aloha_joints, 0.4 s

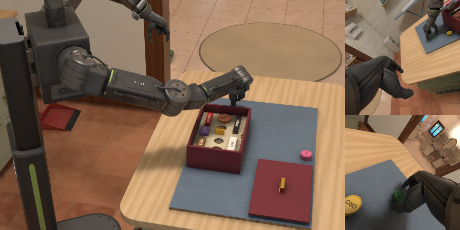R joints 65 17 -60 45 87 -63 -55, 653 -92 31, 0 0 -100, 36 93 0, 29, tips 13 11 105, 12 68 106, 5 37 62, -8 34 55, -18 33 50. L joints 98 67 -91 131 66 -70 56, 464 199 212, 0 0 -100, -98 22 0, 32, tips 13 -8 104, 12 -70 106, 5 -37 62, -9 -34 55, -18 -33 50. Torso joints 743. Base. Camera -162 -1744 1180, 28 79 -54, 94 -34 -2
[1.706, 1.169, -1.587, 2.289, 1.153, -1.226, 0.983, 0.40, 0.013, -0.008, 0.104, 0.012, -0.070, 0.106, 0.005, -0.037, 0.062, -0.009, -0.034, 0.055, -0.018, -0.033, 0.050, 1.133, 0.295, -1.054, 0.783, 1.527, -1.098, -0.955, 0.36, 0.013, 0.011, 0.105, 0.012, 0.068, 0.106, 0.005, 0.037, 0.062, -0.008, 0.034, 0.055, -0.018, 0.033, 0.050, 0.743, 0.000, 0.000, 0.000]

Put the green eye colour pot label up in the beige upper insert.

[1.706, 1.169, -1.587, 2.288, 1.153, -1.226, 0.983, 0.40, 0.012, -0.008, 0.104, 0.012, -0.070, 0.106, 0.005, -0.037, 0.062, -0.009, -0.034, 0.054, -0.017, -0.033, 0.050, 1.131, 0.297, -1.055, 0.788, 1.525, -1.096, -0.951, 0.27, 0.013, 0.016, 0.105, 0.013, 0.063, 0.106, 0.005, 0.037, 0.062, -0.008, 0.034, 0.055, -0.018, 0.033, 0.050, 0.743, 0.000, 0.000, 0.000]
